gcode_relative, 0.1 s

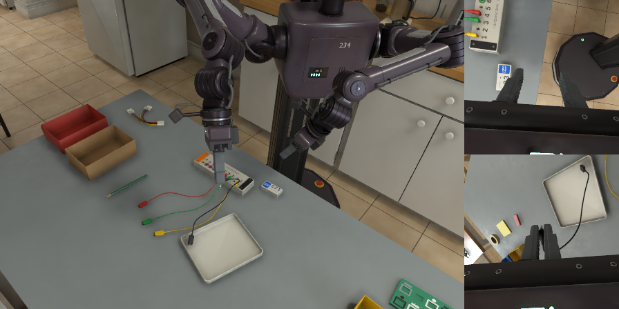R 590 -397 242, 50 2 -87, -87 -4 -50, 7. L 367 -166 115, -34 -36 -87, -73 69 0, 52. Camera 1162 -453 832, -73 11 -67, 11 99 3

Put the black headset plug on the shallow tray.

T1 G91 G1 X-2.9 Y4.6 Z-6.2 A0.0 B0.0 C0.0 S0.5
